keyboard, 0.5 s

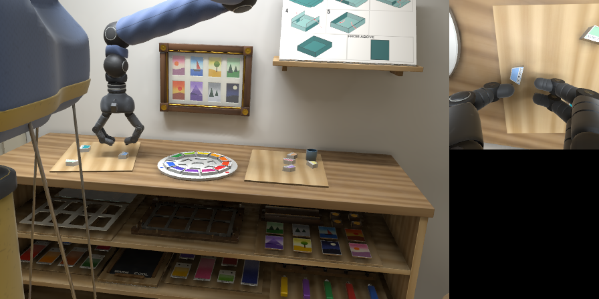R -346 412 1416, 0 100 1, -100 0 -3, 33, tips 0 -29 158, 15 27 160, -15 27 160. Base. Camera 1263, 1 29 96, 100 -3 0

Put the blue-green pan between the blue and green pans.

> a114 f7 w43 q2 B 0 0 -0.1
